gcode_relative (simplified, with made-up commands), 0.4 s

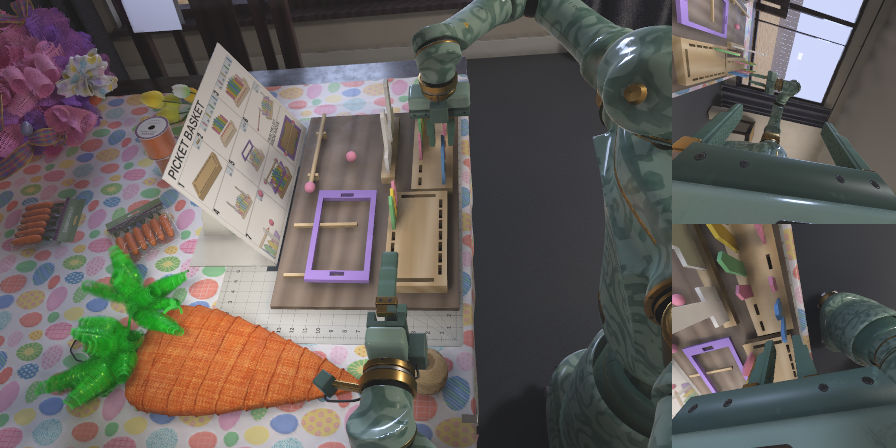R 432 -306 151, 0 -1 -100, -100 1 0, 24. L 484 159 304, 0 -100 0, 1 0 100, 110. Base. Camera 390 654 1011, 20 -64 -74, -98 -11 -16

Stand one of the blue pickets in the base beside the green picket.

T1 G91 G1 X0.0 Y0.6 Z-35.4
